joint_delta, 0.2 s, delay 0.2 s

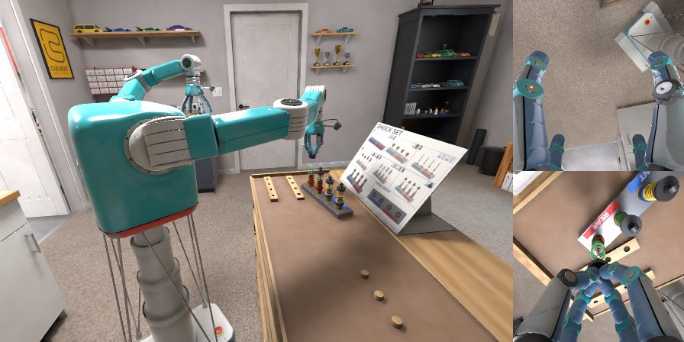R joints 89 28 -62 43 -98 99 52, 614 -182 1041, 0 -1 -100, -94 34 0, 1, tips 0 -6 123, 11 0 123, 0 8 123, -10 0 123. L joints 97 86 -66 114 -63 103 -37, 368 329 1179, -1 0 -100, 0 -100 0, 126, tips 0 73 123, 73 0 123, 0 -73 123, -73 0 123. Torso joints 470. Base. Camera -101 -763 1327, 55 74 -37, 79 -61 -4

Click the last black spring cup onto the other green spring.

R486499496506496487503499t500514491i480500487m500482488r521500487 B500500500
